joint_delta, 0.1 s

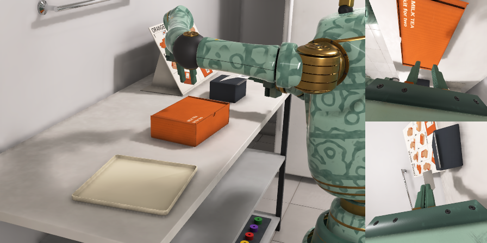R joints 70 70 -103 132 -16 -96 52, 515 -313 126, 99 -12 0, 0 0 -100, 0. L joints 104 14 -85 71 128 -96 -3, 594 1 174, 1 -31 -95, 100 4 0, 30. Torso joints 234. Base. Camera -284 1415 632, 50 -79 -34, -84 -54 1

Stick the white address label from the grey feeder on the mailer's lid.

R471380557503588386454500 B500500500
